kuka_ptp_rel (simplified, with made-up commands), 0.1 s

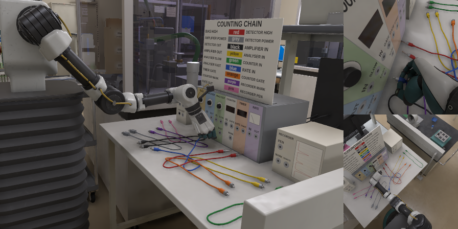R joints 36 -4 59 -20 -69 110, 653 -236 842, 52 37 -77, 1 -91 -42, 2, tips 17 34 106, 18 58 108, 6 45 62, -10 43 56, -22 42 51. Torso joints 380. Base. Camera -84 -1194 1266, 47 84 -27, 87 -48 3

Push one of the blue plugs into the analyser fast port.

GRIP(0.3)
